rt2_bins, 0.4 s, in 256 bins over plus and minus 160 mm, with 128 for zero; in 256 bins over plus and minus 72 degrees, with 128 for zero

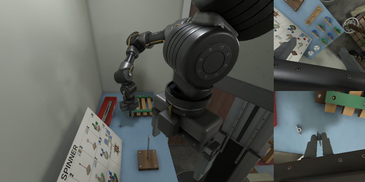R 296 -487 76, 0 0 -100, -99 16 -1, 14. L 458 -9 423, 0 0 -100, 0 100 0, 110. Base. Camera 628 102 687, -47 -71 -53, -83 56 -1

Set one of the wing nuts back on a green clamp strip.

0 51 108 130 128 129 128 254 128 128 128 128 128 128 0 128 128 128
